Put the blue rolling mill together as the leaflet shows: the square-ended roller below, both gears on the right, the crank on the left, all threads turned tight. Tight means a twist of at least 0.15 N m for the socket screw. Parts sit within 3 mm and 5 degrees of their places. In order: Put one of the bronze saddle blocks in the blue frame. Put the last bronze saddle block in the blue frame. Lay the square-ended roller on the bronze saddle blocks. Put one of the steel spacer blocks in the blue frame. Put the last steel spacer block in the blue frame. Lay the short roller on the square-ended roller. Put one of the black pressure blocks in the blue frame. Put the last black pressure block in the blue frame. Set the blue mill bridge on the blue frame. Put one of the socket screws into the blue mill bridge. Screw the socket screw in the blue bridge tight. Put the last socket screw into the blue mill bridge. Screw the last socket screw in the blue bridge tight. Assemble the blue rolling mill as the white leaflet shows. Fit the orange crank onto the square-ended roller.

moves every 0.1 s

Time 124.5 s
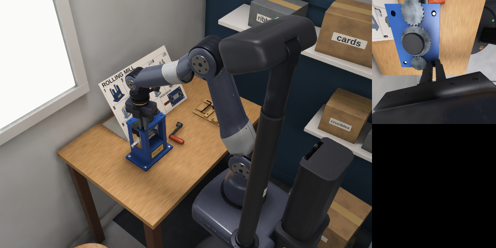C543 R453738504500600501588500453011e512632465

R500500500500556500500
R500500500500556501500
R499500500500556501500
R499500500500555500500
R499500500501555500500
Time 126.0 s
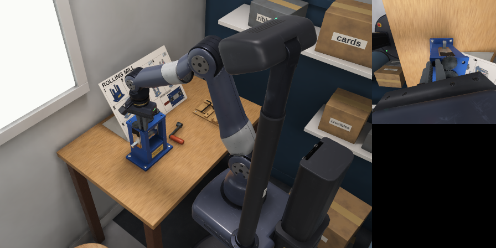C543 R453738503500600500412500548011e511633465

R501499502501555500500
R501499502501555500500
R501499501501556500500
R501499501501556500500
R501499501501551500500
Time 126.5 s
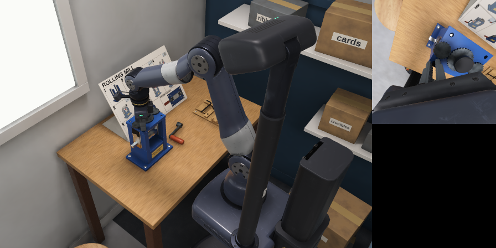C543 R453738504500600500498500600011e511633465

R502499501501531500500
R502499501501511500500
hold
hold
R501499500500500500510
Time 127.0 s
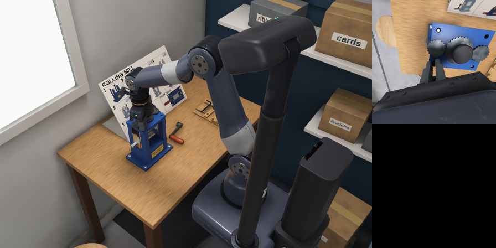C543 R453738504500600500526500597011e511633465

R501499500500500500508
hold
R501499500501499500500
R501499500501498500500
R501498500500492500500
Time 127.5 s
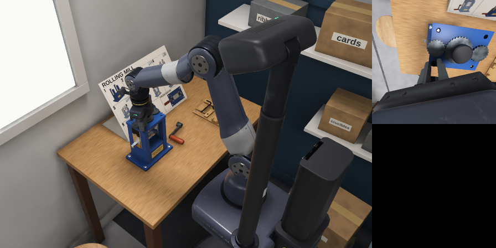C543 R453738504500600501525499597019e512632465

R501498500500482500500
R501498500500467500500
R501499500500454500500
R501499500499449500500
R501499500499449500500
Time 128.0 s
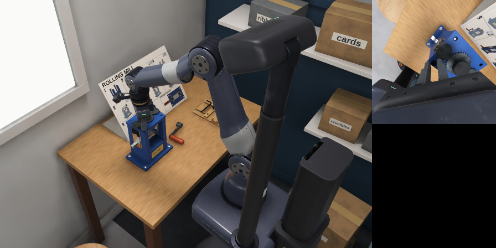C543 R453737504500600500460500591019e512632465

R501500500500449500500
R501500500500448500500
R501499500500447500500
R501499500500448500500
R501500500500447500500
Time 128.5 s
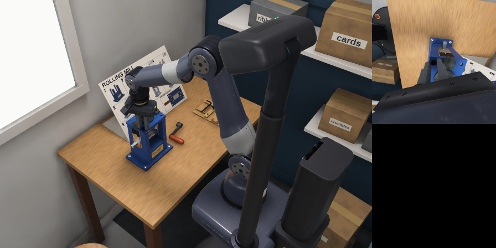C543 R453737504500600500401500517019e512632465

R501500500500448500500
R501499500500447500500
R501499500500448500500
R501500500500448499500
R501500500500447499500
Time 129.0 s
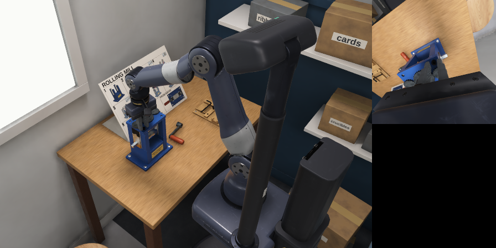C543 R453737504500600501432500427019e512632465

R501499500500448500500
R501499500499448500500
R501499500499448500500
R501500500500447500500
R501500500500448500500
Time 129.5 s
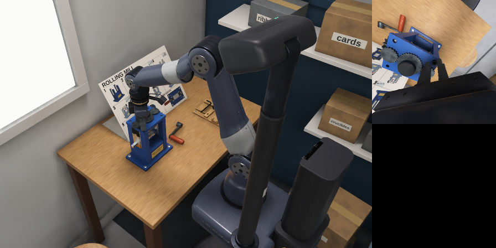C543 R453737504500600500524500403019e512632465

R501499500500448500500
R501499500500447500500
R501499500500448500500
R501500499500448500500
R501500500500448500500
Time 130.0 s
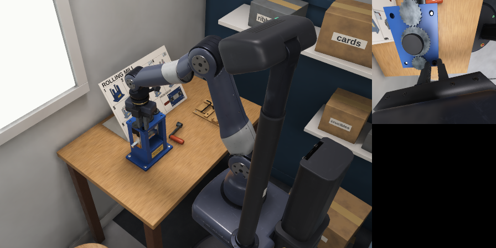C543 R453737504500600500594500467019e512632465

R501499500500448500500
R501500500500451500500
R501501500500461500500
R501502500500475500500
R501502500500488500500
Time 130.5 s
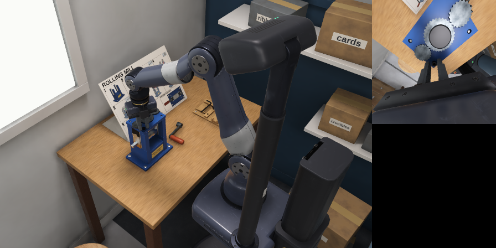C543 R453738504500600501590500543019e512632465

hold
hold
R501499500500501500481
hold
hold
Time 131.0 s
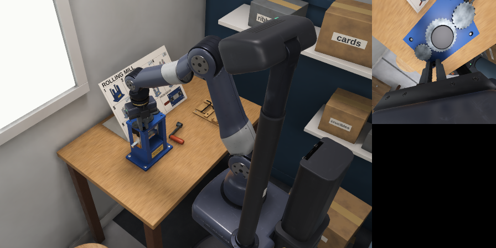C543 R453738504500600501589499545012e511633465

hold
R501499500500503500500
R501499500500523500500
R501499500500544501500
R501499500500554501500
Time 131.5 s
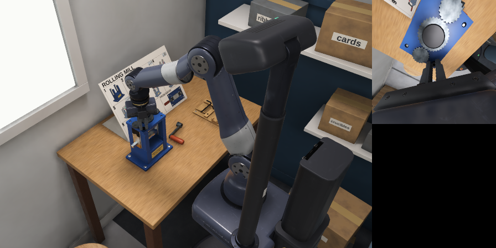C543 R453738504500600500599500513011e511633465

R501499500500555500500
R500499500500555500500
R500499500500556500500
R500499500501555500500
R500499500501556500500
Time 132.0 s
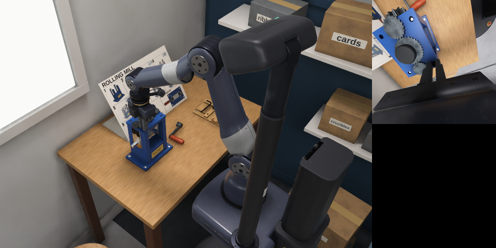C543 R453738504500600500561500421011e511633465

R500499500500556501500
R500499500500555501500
R500499500501555501500
R499499501501556500500
R499499501500555500500
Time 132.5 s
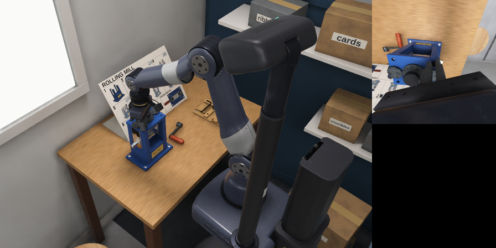C543 R453738504501600500462500408011e511633465

R500499501501555501500
R500499501501556501500
R500499501501555501500
R500499501501556501500
R500499502501555501500
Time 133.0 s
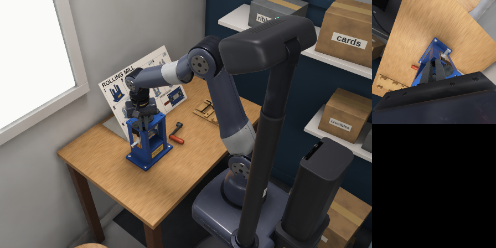C543 R453738503500600500401500487011e511633465

R500499502501555500500
R500499502501555500500
R501499502501555501500
R501498501501556501500
R501498501501556500500
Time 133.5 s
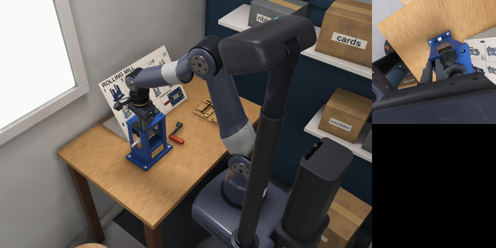C543 R453738504500600500439500579011e511633465

R501498501501555500500
R501498501501555500500
R501498501501552500500
R501498501501533500500
hold
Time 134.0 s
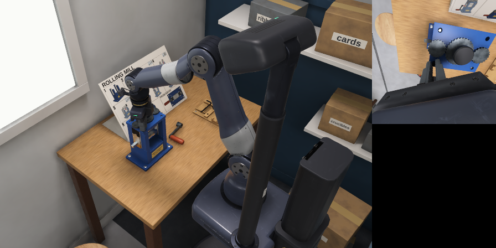C543 R453738504500600500525500597011e511633465

hold
hold
R501498501500500500510
R501498500500500500507
hold
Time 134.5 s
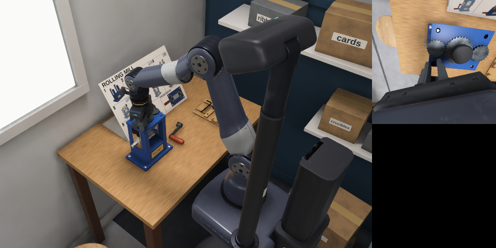C543 R453738504500600500526500597018e511633465

hold
R501499500500495500500
R501498500500487500500
R501497500500475500500
R501498500500460500500
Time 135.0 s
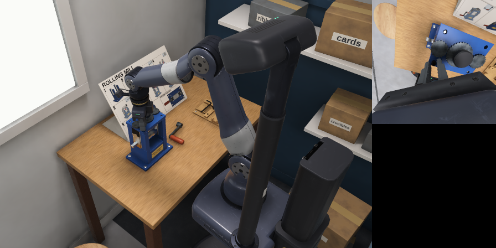C543 R453737504500600500498500600018e512632465

R501499500500451500500
R501500500500448500500
R501499500499448500500
R501499500499448500500
R501500500500448500500
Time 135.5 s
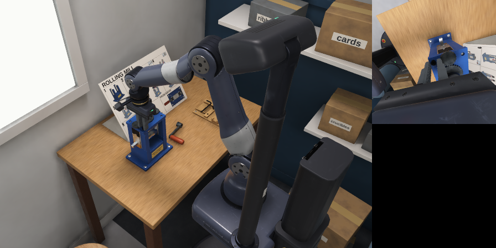C543 R453737504500600500416500554018e512632465

R501500500500447500500
R501499500500448500500
R501499500499447500500
R501500500499447500500
R501500500500448500500
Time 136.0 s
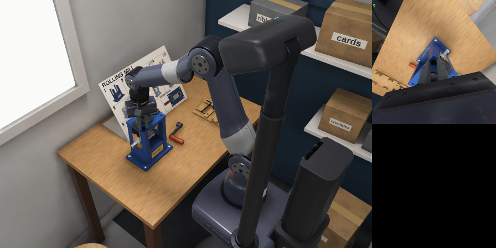C543 R453737504500600500409500459018e512632465

R501499500500448500500
R501499500500448500500
R501500500500448500500
R501500500500447500500
R501499500500447500500
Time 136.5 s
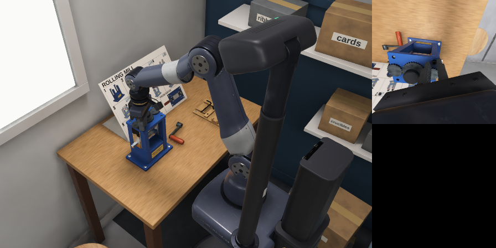C543 R453737504500600500484500401018e512632465

R501499500500447500500
R501499500500447499500
R501499500500448499500
R501500500500448500500
R501500500500448500500
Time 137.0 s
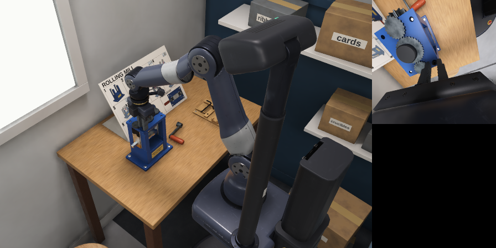C543 R453737504500600501574500433018e512632465

R501499500500448500500
R501499499500447500500
R501499500499448500500
R501500500499448500500
R501501500500456500500
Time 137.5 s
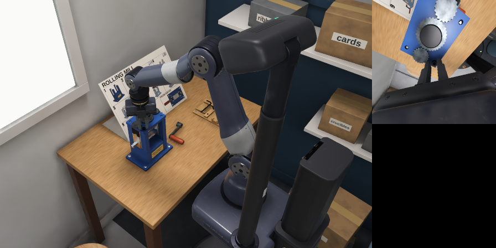C543 R453737504500600500597500524018e512632465

R501503500500469500500
R501503500500482500500
R501501500500493500500
hold
hold
R501500500500500501482
